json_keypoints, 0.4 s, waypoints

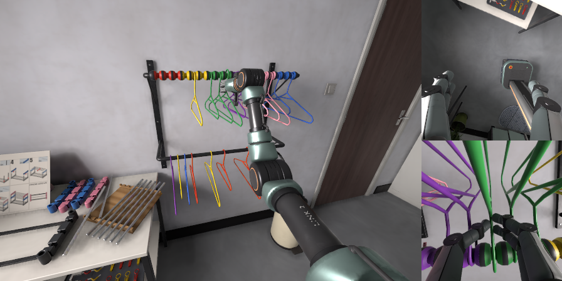R 761 -499 583, 94 -27 -19, 28 96 3, 1, tips 0 -10 145, 12 8 146, -12 8 147. L 349 400 353, 0 0 -100, 0 -100 0, 126, tips 0 75 145, 12 -74 147, -12 -74 147. Base. Head -30 23. Camera 133 -46 642, 80 -46 -39, -50 -87 0
{"right": {"points": [648.1, -466.1, 605.8, 758.2, -509.1, 582.4, 764.3, -488.6, 583.0], "thumb": [0.0, -10.3, 145.2], "index": [11.5, 8.3, 146.4], "middle": [-11.5, 8.1, 146.6]}, "left": {"points": [349.7, 400.1, 473.0, 349.4, 326.6, 353.3, 349.3, 472.7, 352.8], "thumb": [0.0, 75.1, 145.4], "index": [11.5, -74.1, 146.5], "middle": [-11.5, -74.1, 146.5]}, "base": [0.0, 0.0, 0.000], "head": [-0.525, 0.402]}

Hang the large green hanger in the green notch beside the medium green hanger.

{"right": {"points": [651.4, -467.0, 594.5, 761.6, -509.5, 571.3, 767.4, -490.0, 571.9], "thumb": [0.0, -5.4, 142.9], "index": [11.5, 4.2, 145.3], "middle": [-11.5, 4.5, 144.5]}, "left": {"points": [350.0, 400.0, 473.0, 349.6, 326.5, 353.3, 349.5, 472.6, 352.7]}, "base": [0.0, -0.1, 0.000]}
